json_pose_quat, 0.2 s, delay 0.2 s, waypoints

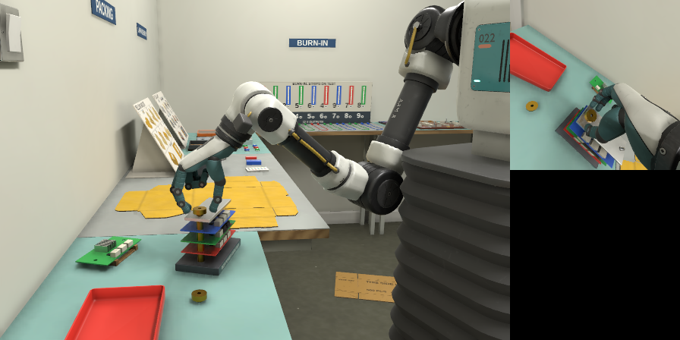R 499 -282 932, 1 1 -100, 90 -44 0, 35, tips 15 22 124, 24 72 125, 6 72 125, -10 40 65, -21 39 59. Base. Camera 757 500 1190, -42 -88 -22, -90 43 0
{"arm": {"position": [0.499, -0.282, 0.932], "rotation": [0.002, -0.847, -0.531, -0.005], "gripper": 0.035, "thumb": [0.015, 0.022, 0.124], "index": [0.024, 0.072, 0.125], "middle": [0.006, 0.072, 0.125], "ring": [-0.010, 0.040, 0.065], "little": [-0.021, 0.039, 0.059]}, "base": [0.000, 0.000, 0.000]}

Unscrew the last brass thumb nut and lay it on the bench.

{"arm": {"position": [0.500, -0.280, 0.931], "rotation": [0.002, -0.993, -0.121, 0.000], "thumb": [0.014, 0.022, 0.124], "index": [0.024, 0.073, 0.125], "ring": [-0.010, 0.040, 0.066], "little": [-0.021, 0.039, 0.060]}}
